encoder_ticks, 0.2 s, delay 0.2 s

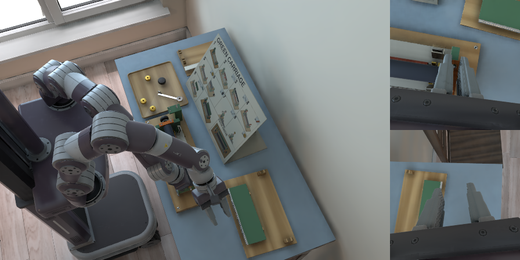R joints 18 12 25 102 -60 37 -71, 433 -430 253, 13 -58 -80, -98 -21 0, 38. L joints -60 50 18 70 -47 36 -83, 414 -235 113, 50 1 -87, 0 -100 -1, 13. Torso joints 713. Base. Camera 266 -747 1474, 14 45 -88, 94 -34 -2
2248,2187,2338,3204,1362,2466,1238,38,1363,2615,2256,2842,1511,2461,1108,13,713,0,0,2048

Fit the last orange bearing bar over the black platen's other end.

2249,2189,2338,3202,1363,2465,1236,38,1362,2635,2262,2828,1499,2454,1122,0,712,0,0,2048
